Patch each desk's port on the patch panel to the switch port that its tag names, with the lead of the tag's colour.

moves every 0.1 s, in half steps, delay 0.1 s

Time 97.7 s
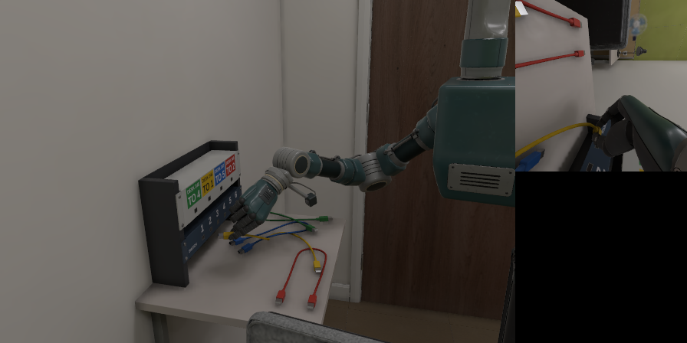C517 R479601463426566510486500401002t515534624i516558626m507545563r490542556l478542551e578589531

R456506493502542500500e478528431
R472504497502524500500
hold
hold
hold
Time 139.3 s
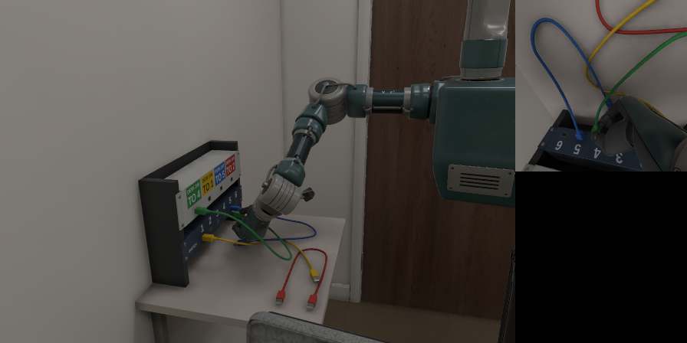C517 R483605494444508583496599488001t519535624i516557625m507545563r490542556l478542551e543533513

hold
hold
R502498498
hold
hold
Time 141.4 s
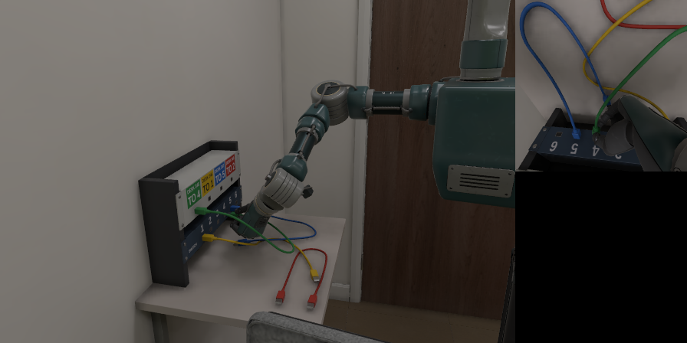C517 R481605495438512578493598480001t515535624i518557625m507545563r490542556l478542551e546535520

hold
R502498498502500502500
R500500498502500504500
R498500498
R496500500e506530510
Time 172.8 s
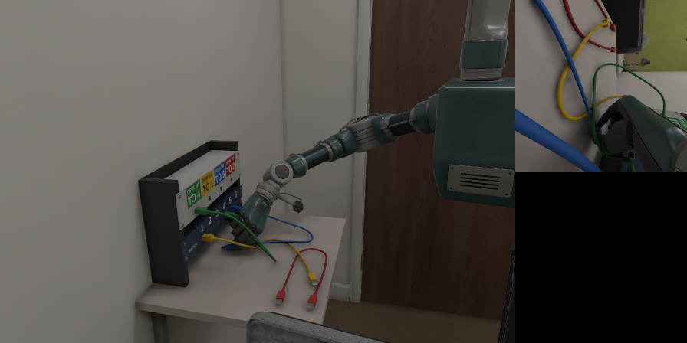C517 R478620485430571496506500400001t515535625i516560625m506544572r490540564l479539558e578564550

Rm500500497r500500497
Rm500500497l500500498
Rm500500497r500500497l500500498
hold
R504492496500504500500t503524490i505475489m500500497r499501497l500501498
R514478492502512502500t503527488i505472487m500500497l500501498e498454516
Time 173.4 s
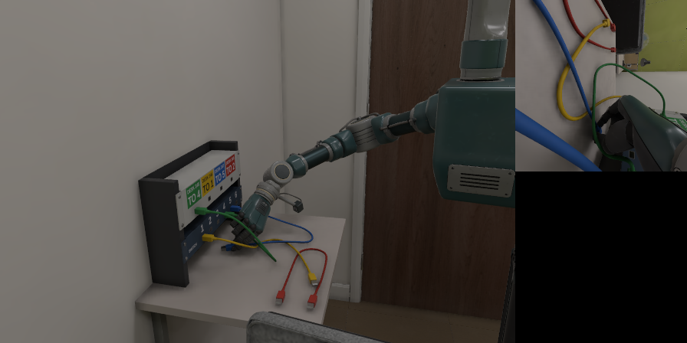C517 R478620485430571496506500400001t515536624i516561626m506544567r491540559l479540554e578564550

R522466489502520502500m500500497
R526460489500520502500m500501498r500501499l500501498e499432520
R526452491500518502500t503527488m500501498r500501499e518478516
R522444495500520504500e536526515
R518438498500522506500
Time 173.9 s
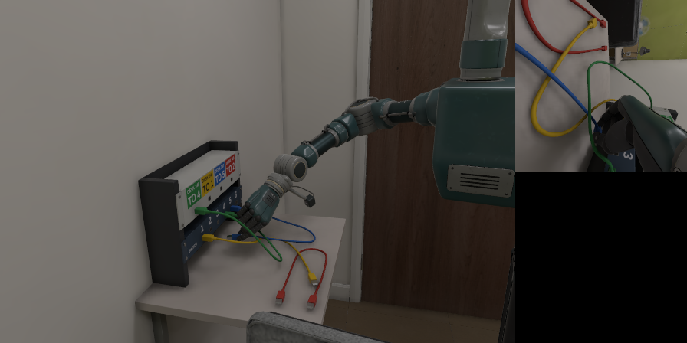C517 R483611484428570507491500400001t515537624i516560625m506545563r490542557l478542551e579551554

R518424506502522508500r500502499
R514408514504520510500
R505410522502516506500
R493426528500510502500
R479456525
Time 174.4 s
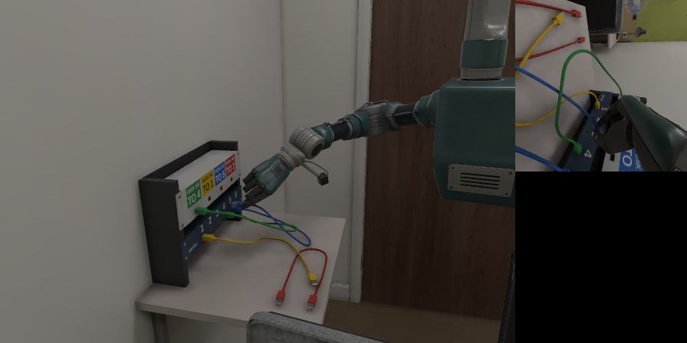C517 R487590488426565521473500404001t515537624i516560625m506545563r490543556l478542551e587554558

R469480519500502500500
R480494509
hold
hold
R502498496
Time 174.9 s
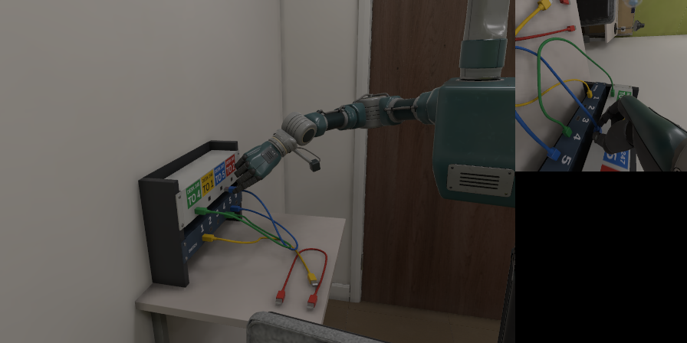C517 R482584493427565522471500404001t515537624i516560625m506545562r490543556l478542551e585549559

hold
R498500496
R496500498496504500500
R492498500494506500500
R492498502494506498500
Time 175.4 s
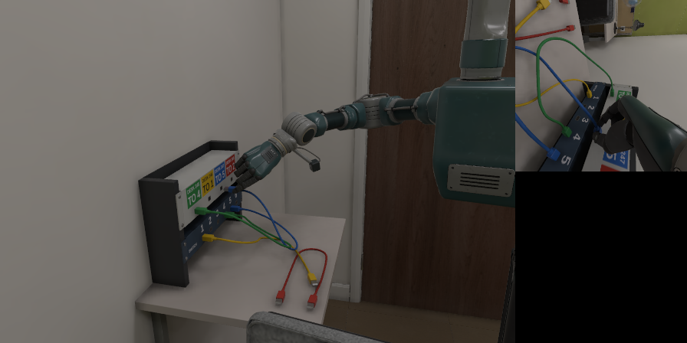C517 R482584493427565522469499405001t515537624i516560625m506545562r490543556l478542551e585549558

R494498500496504498500
R498500498498502500500
hold
hold
hold
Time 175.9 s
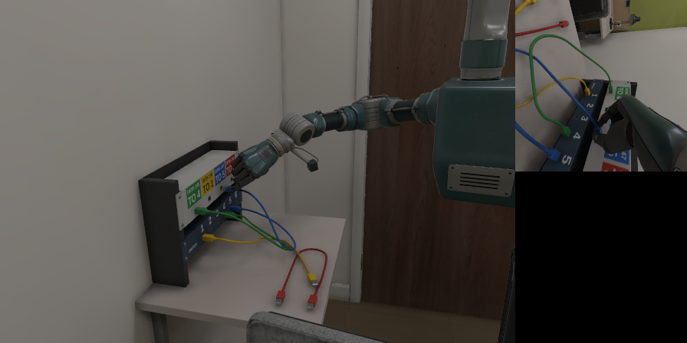C517 R480584494429566522466496406001t515537624i516560625m506545562r490543556l478542551e585550558

R498498496
R496498498
R496498500
R496500500
R496500498
R496500498
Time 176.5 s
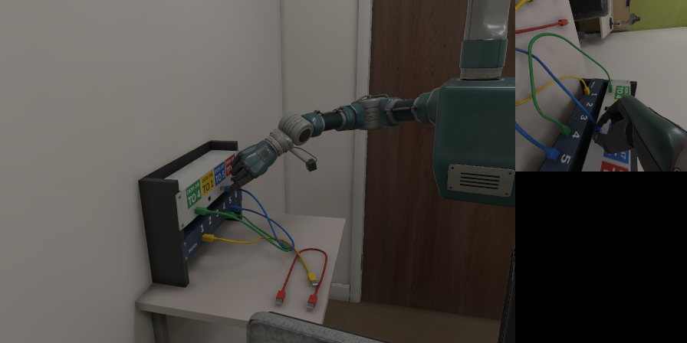C517 R479584494428566522466496406001t515537624i516560625m506545562r490543556l478542551e584550558

R496498498
hold
hold
hold
R494500504t504534482i507465481
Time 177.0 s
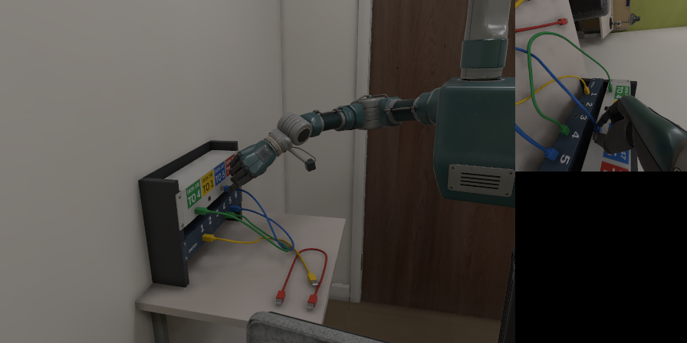C517 R479583494429566522466496406001t516537624i516560625m506545562r490543556l478542551e584550558

R488498508t504536481i507464480
R486498508i507463479
R486498510
R482498512
R480500513
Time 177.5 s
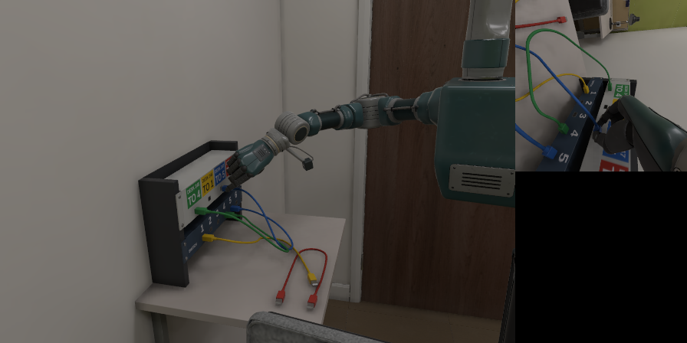C517 R477583495429567522467495406000t516537624i516560625m506545562r490543556l478542551e583549557

R482500512
hold
R486500512
hold
hold
R494500504t501519492i502479492
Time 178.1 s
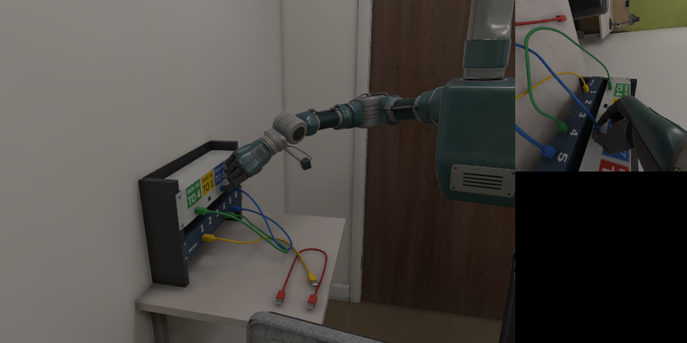C517 R476583495429567521467495406000t517538624i517561626m506545562r490543556l478542551e582548557

R500500498500500500500t500499500i500499500
R500498498i501501500
R502496498t501499500i501502500
R514480492t500499500i500501500
R530462485500498500500t500498500i500502500
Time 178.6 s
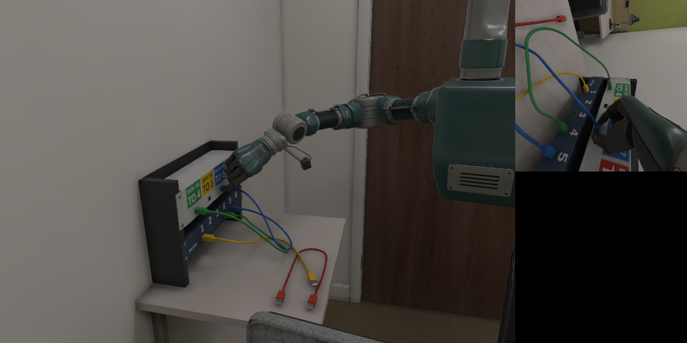C517 R477583495429567521467495406004t517535624i516564626m506545562r490543556l478542551e582548557

R541460469502486500500t499489500i499507500m500499504r500498504l500499503
R543470453502472498500i499506499m500499506r500499503
R540486437502458498500t499492500i499503499m500500506r500498507l501498506
R536498425502446496500m500500506r500499504l500499503
R536502419502440496500m500500502r500500504
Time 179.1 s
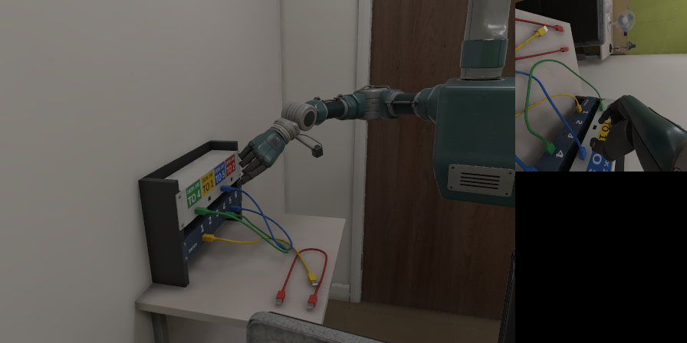C517 R487576483426567504491497400017t516525624i515569625m507544569r490541561l478540555e585542559

R536502417500438496500m500500502r500500502l500500502
R536500417500438496500m500500502r500500502
R534500417502438498500r500500502
R532502415502438498500m500500502r500500502l500500502
R532502415502438498500m500500502r500499501e437518446
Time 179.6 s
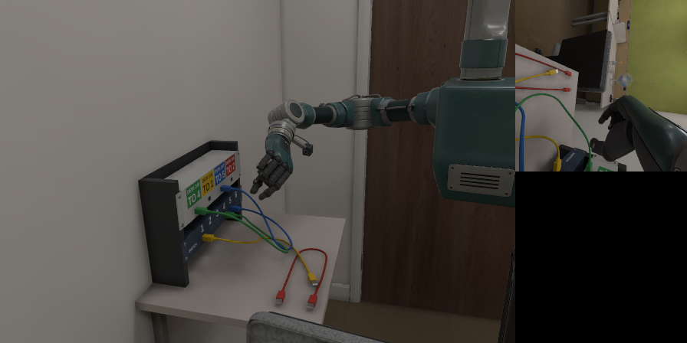C517 R497576460437570465547498412017t516524624i515569625m507544572r490541565l478540558e575549552

R530500415504438500500r500499501l501500501e434504440
R530506415504440500500l501499501
R528526421504446498500
R524552435504456500500
R515578460502474500500
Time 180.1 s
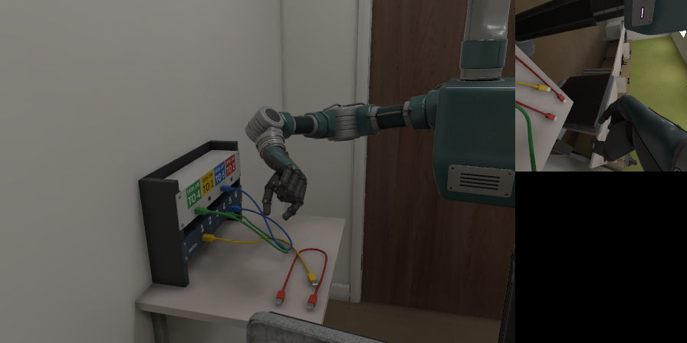C517 R506580438465572440586500449017t516524624i515569625m507544574r490540566l479539560e558553535

R506594484500490500500e499542478
R502602498
R500600500
R502586498
R502566498502500500500e506528488
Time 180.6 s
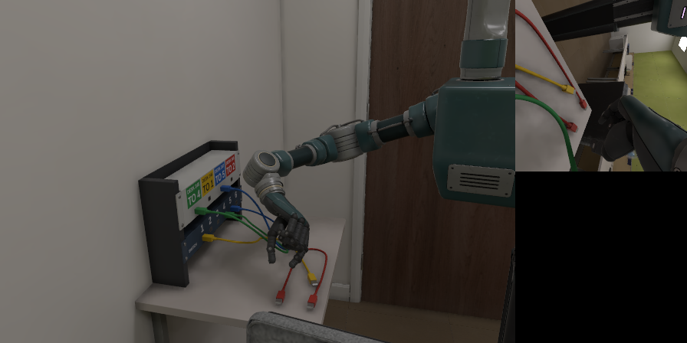C517 R507603434469572437590500456017t516524624i515569625m507544574r490540566l479539560e557565528

R500538498e500512492
hold
hold
hold
hold
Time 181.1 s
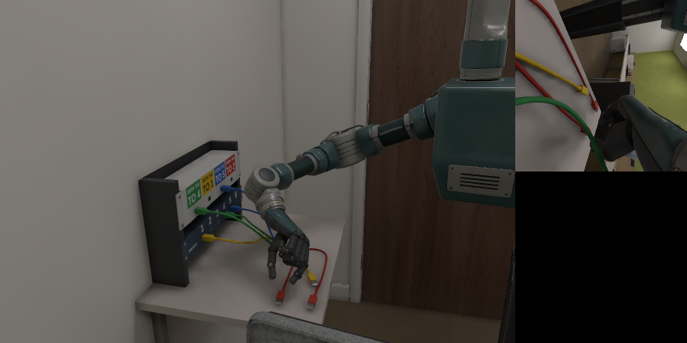C517 R507613434470572438590500456017t516524624i515569625m507544574r490540566l479539560e558569526

R498516496500496500500
R496534494500494500500
R498538492
R500532494500498500500
R500518496
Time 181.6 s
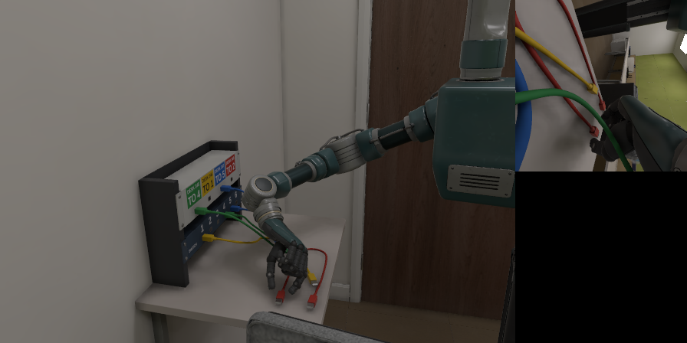C517 R506618433471572437591500459017t516524624i515569625m507544574r490540566l479539560e558572523

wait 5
R502500500
hold
hold
hold
Rt500504500i500496500
hold
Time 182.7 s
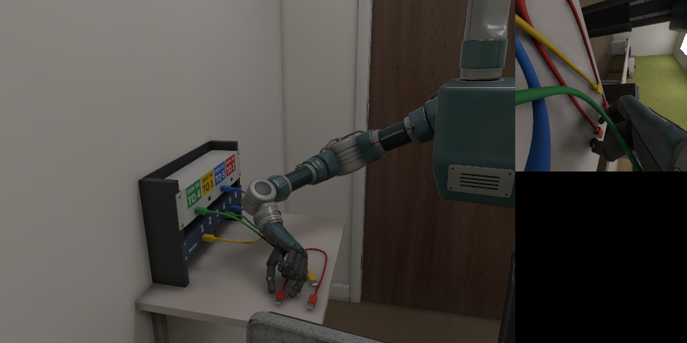C517 R506621433472572436591500459017t516524624i515569625m507544574r490540566l479539560e558573522

Rt499504500
Rt499504500i500496500
hold
Rt500503500i500496500
Rt500503500i500496500
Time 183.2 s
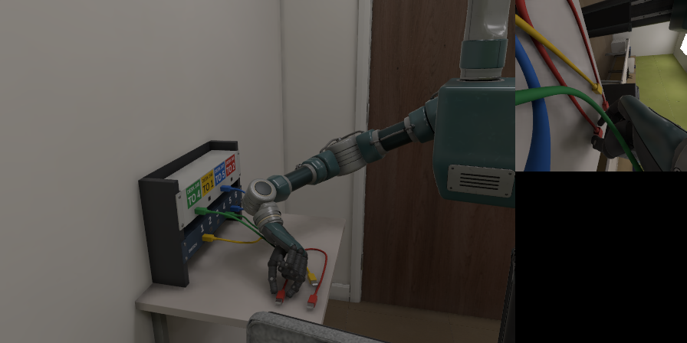C517 R506621433472572436591500459009t515530624i515564625m507544574r490540566l479539560e558573522

Rt500503500i500496500
Rt500504500i500496500
Rt501500500i500499500
Rt501506498i501494498m500500499r500500499l500500499
Rt501512496i502488495m500500497r500500497l500500497
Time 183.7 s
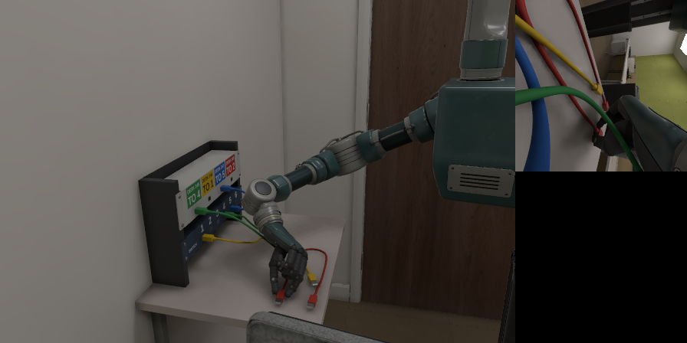C517 R506621433472572436591500459004t515533625i515560626m507544574r490540566l479539560e558573522

Rt501517494i503484494l501500497
Rm500500497r500500497
Rm500500497r500500497l501501497
Rm500500497r500500497
Rt502515495m500500497r500500497l500500498
